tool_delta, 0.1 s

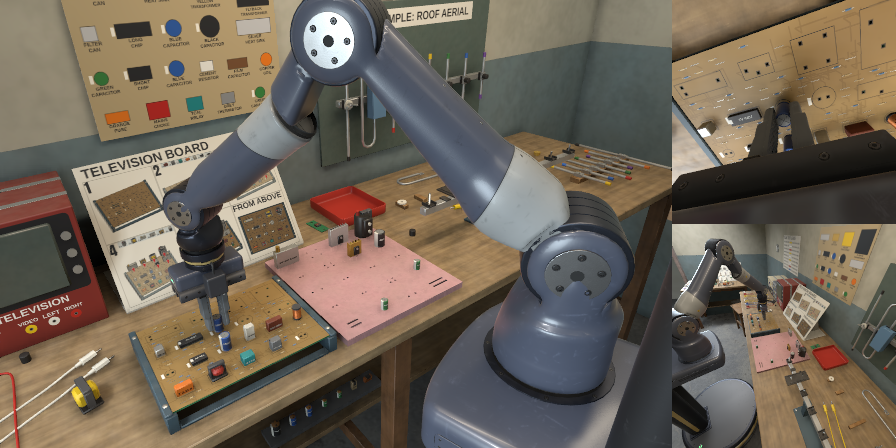R -226 518 635, 0 100 0, 82 0 57, 16. Base. Camera 564, -2 47 88, 100 4 0

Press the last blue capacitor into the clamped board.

R500500504500500500484 B500500500
